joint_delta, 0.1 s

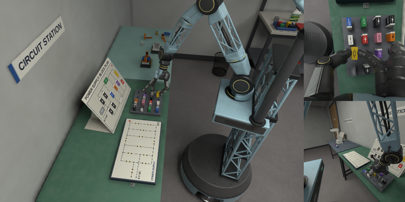R joints 6 31 -3 125 46 37 -56, 577 30 89, 1 41 -91, 99 10 6, 11, tips 0 -18 175, 30 105 172, 0 16 177, -30 105 172. Torso joints 516. Camera 243 1141 1127, 23 -68 -70, -94 -35 2

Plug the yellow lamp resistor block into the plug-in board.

R469475506530551447571489t500528485i500503498m500458474r500503498
